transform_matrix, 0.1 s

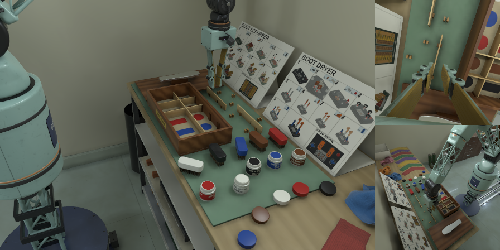R 828 74 911, -1 0 -100, -99 -11 1, 24. Base. Camera 229 -1028 1525, 32 76 -56, 92 -39 0
matrix: 0.107 -0.994 -0.011 0.828 -0.994 -0.107 0.000 0.074 -0.001 0.011 -1.000 0.911; gripper: 0.024
base: 0.000 0.000 0.000

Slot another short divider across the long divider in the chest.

matrix: 0.012 -1.000 0.002 0.835 -1.000 -0.012 -0.001 0.077 0.001 -0.002 -1.000 0.899
